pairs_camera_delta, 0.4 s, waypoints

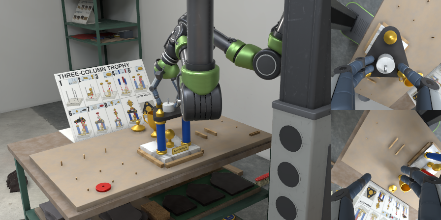R 115 -136 1609, 4 95 32, -18 32 -93, 65, tips 0 -42 145, 12 41 146, -12 40 146. L 9 -28 1399, 4 95 32, -90 -10 42, 52, tips 0 35 145, 12 -34 147, -12 -34 146. Base. Camera 638, -4 -95 -32

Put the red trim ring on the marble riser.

R: position x=+0 y=+0 z=+0 grip=+1 thumb thumb_x=+0 thumb_y=+0 thumb_z=+0 index index_x=+0 index_y=+0 index_z=+0 middle middle_x=+0 middle_y=+1 middle_z=+0 | L: position x=-39 y=+27 z=-74 rotation rx=-0.2 ry=-2.7 rz=-1.1 grip=+1 thumb thumb_x=+0 thumb_y=+0 thumb_z=+0 index index_x=+0 index_y=-1 index_z=+0 middle middle_x=+0 middle_y=+0 middle_z=+0 | base forward=+0 left=+0 turn_left=+0.0
